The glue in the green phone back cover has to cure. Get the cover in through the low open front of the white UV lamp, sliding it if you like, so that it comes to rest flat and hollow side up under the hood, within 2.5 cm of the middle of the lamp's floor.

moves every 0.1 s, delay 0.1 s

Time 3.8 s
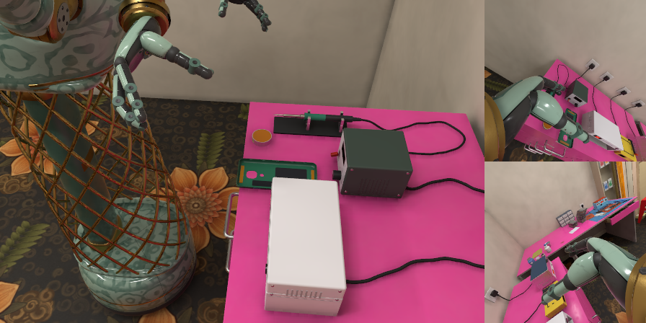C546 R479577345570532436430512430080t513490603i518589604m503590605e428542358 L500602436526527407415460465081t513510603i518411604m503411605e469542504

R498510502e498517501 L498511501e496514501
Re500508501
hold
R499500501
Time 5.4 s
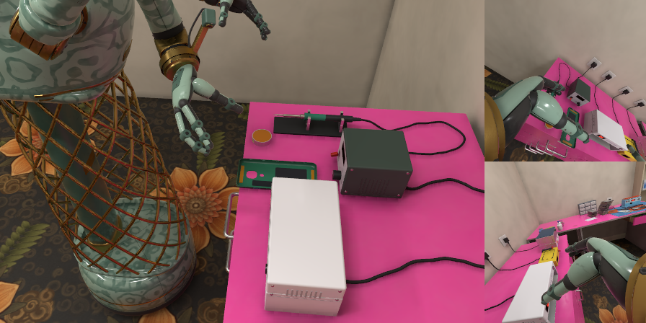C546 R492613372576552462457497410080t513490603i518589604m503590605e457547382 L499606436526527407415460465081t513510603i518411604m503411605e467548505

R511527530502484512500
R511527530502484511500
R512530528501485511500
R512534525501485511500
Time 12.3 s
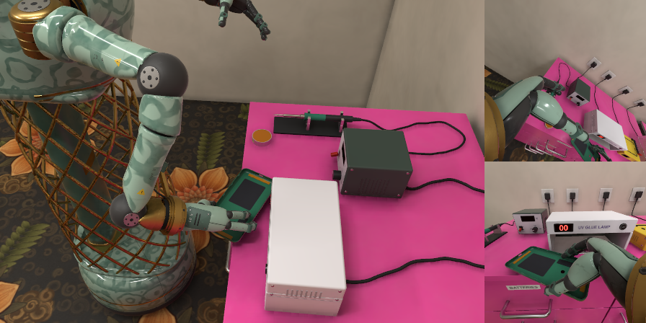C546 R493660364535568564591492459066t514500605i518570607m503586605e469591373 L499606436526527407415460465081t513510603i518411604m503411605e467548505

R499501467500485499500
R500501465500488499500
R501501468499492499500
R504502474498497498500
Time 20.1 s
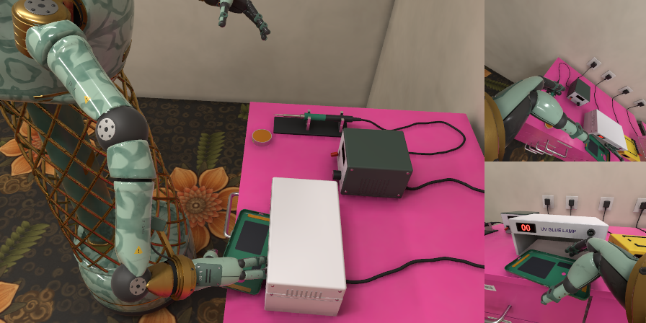C546 R498661342535569564593481469080t513489603i518588605m503590605e455603359 L499606436526527407415460465081t513510603i518411604m503411605e467548505

R484497511497516503500
R483499511497517504500e514483511
R483499510498518505500e512486511
R484499510499518505500e510486510
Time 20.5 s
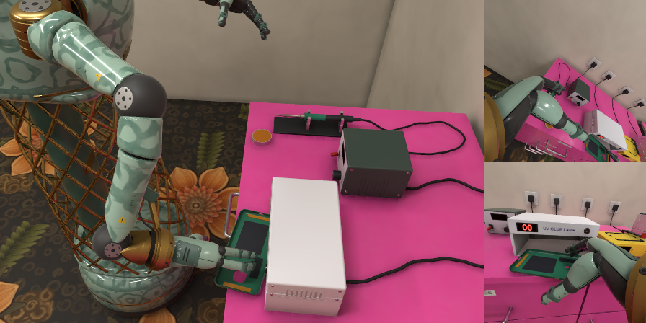C546 R492660346547573550583482448080t513490603i518588605m503590605e463593364 L499606436526527407415460465081t513510603i518411604m503411605e467548505

R485499510499517505500e508489509
R487499510499517505500
R488499509499517505500
R488500508499517505500
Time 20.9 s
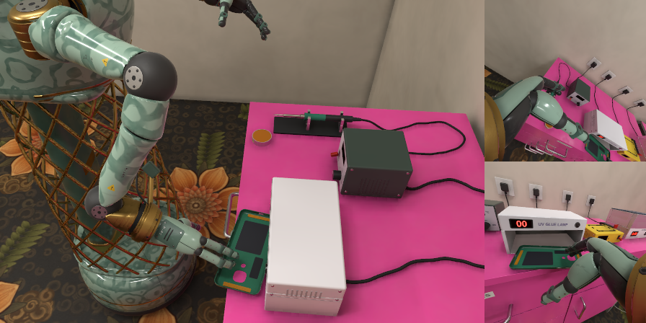C546 R486660349553578534567486427080t513490603i518588605m503590605e466587368 L499606436526527407415460465081t513510603i518411604m503411605e467548505

R489500508500517505500
R491501508501518505500
R494501508501518504500
R496503507501518503500
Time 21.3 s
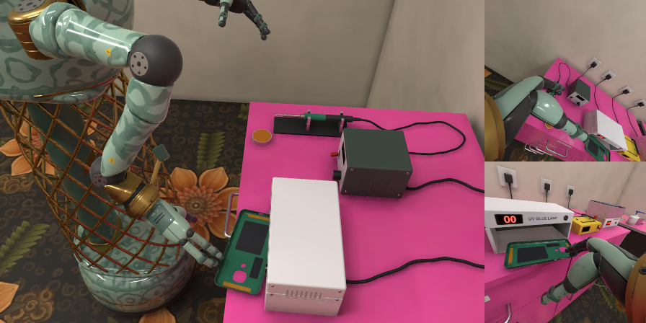C546 R482660351554582519546490412080t513490603i518588605m503590605e468583371 L499606436526527407415460465081t513510603i518411604m503411605e467548505

R500506505501517502500
R507507503502516500500
R512505500502515497500
R515502497501514496500
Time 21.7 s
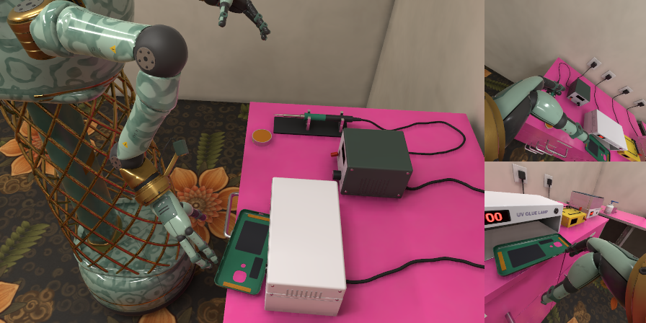C546 R484663352557582507522493403080t513490603i518588605m503590605e470581375 L499606436526527407415460465081t513510603i518411604m503411605e467548505

R517501495500513495500
R517500495500511495500
R517499495500509496500
R519499496499506495500
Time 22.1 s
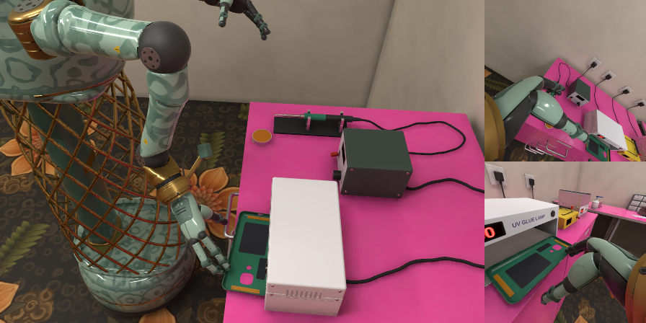C546 R492663350562578497503493400080t513490603i518588605m503590605e471580377 L499606436526527407415460465081t513510603i518411604m503411605e467548505

R521500497499502493500
R522499498499500493500
R522498498499500493500m500499500e503507506
R522498498499500493500
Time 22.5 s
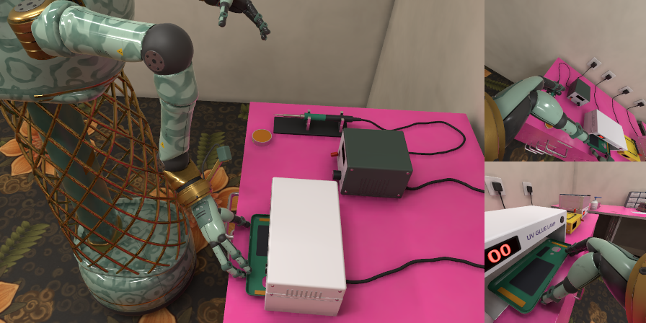C546 R503663348570571493498492400080t513490603i518588605m503590605e472583379 L499606436526527407415460465081t513510603i518411604m503411605e467548505

R522499499499500494500
R519499499
R515499499
R508499500
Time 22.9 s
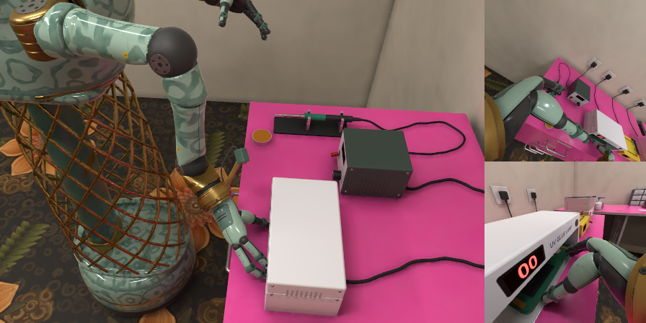C546 R511663348574567493498492400080t513490603i518588605m503590605e472584380 L499606436526527407415460465081t513510603i518411604m503411605e466548505

hold
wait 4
R498499502
hold
R499499501
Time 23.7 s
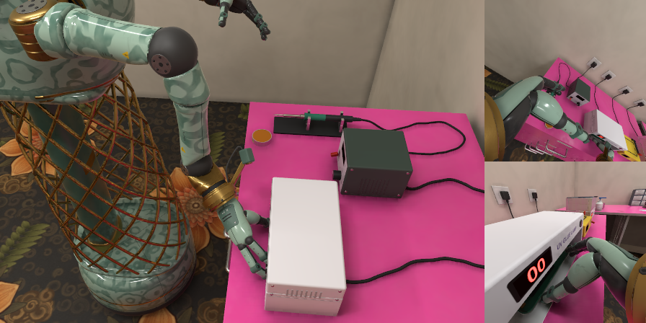C546 R513663348574567493498492400080t513490603i518588605m503589605e472584380 L499606436526527407415460465081t513510603i518411604m503411605e467548505

hold
hold
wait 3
R484497502
R469494504
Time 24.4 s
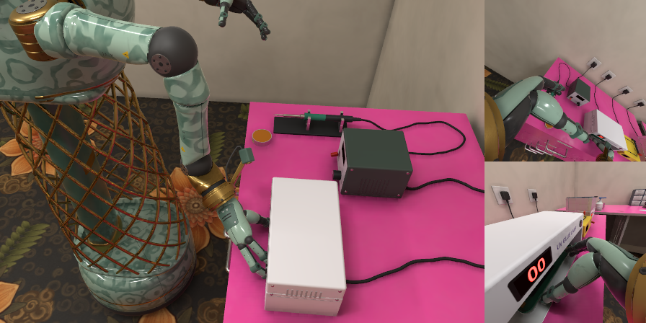C546 R512662348574567493498492400080t513490603i518588605m503589605e472584380 L499606436526527407415460465081t513510603i518411604m503411605e467548505

R460488505500500503500
R456480505500500505500
R458472505500500507500
R464468505500501509500
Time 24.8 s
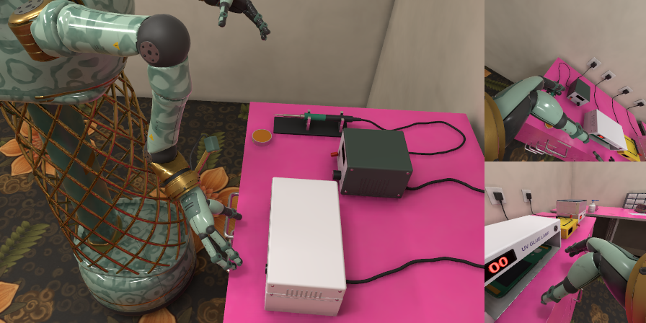C546 R494656349570571493498492400080t513490603i518588605m503589605e471578377 L499606436526527407415460465081t513510603i518411604m503411605e466548505

R474469503500501507500e492465506
R483474502
R491485502500500501500
hold
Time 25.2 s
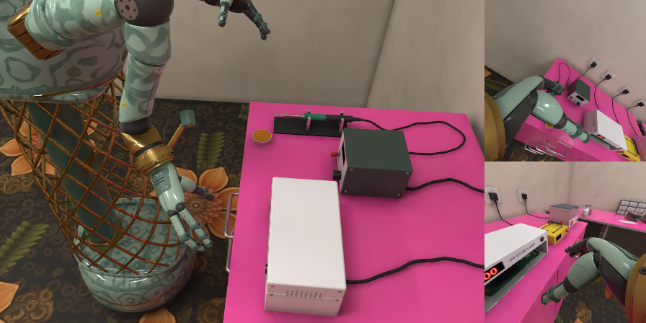C546 R484644350564576493498492400080t513490603i518588605m503589605e466563378 L499606436526527407415460465081t513510603i518411604m503411605e467548505

hold
hold
hold
hold
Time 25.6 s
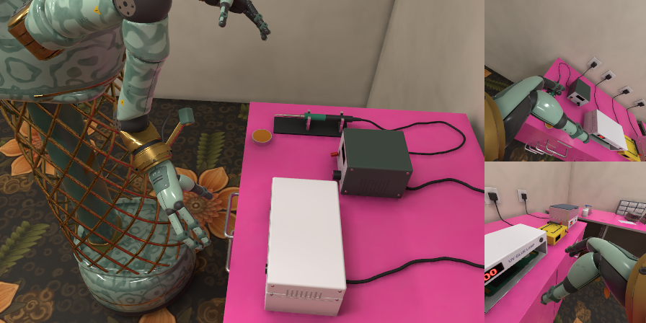C546 R484644350564576493498492400080t513490603i518588605m503589605e466562378 L499606436526527407415460465081t513510603i518411604m503411605e467548505

hold
hold
hold
hold
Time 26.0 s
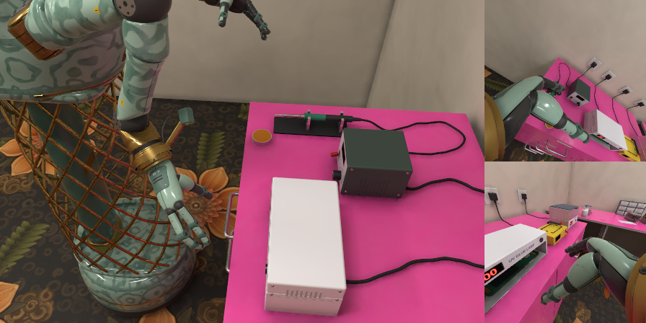C546 R484644350564576493498492400080t513490603i518588605m503589605e466562378 L499606436526527407415460465081t513510603i518411604m503411605e467548505

hold
hold
hold
hold
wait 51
done
